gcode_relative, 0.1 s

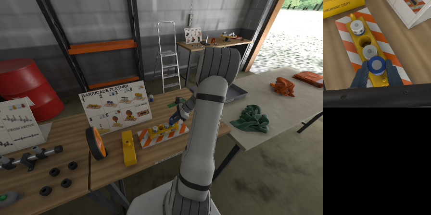R 480 -156 968, 22 57 -79, 93 -36 0, 32. Base. Camera 2 118 1559, 69 -29 -66, -38 -92 0

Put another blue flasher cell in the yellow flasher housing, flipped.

G91 G1 X-0.9 Y0.3 Z-2.9 A0.0 B0.0 C0.0 S1.1
